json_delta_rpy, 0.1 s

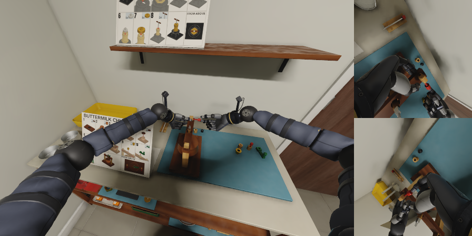R 619 -236 227, 38 92 -7, 30 -19 -94, 14, tips 15 26 124, 15 68 126, 6 43 73, -10 41 65, -22 40 58. L 637 -153 210, 3 -94 -34, -57 -30 76, 30, tips 15 -24 124, 23 -69 125, 6 -70 125, -10 -40 66, -21 -39 59. Base. Camera 135 -13 648, 77 -12 -63, -15 -99 0

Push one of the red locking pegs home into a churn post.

{"right": {"position": {"x": 1.7, "y": 3.9, "z": -0.1}, "ring": {"ring_x": 0.0, "ring_y": -1.0, "ring_z": 0.9}}}
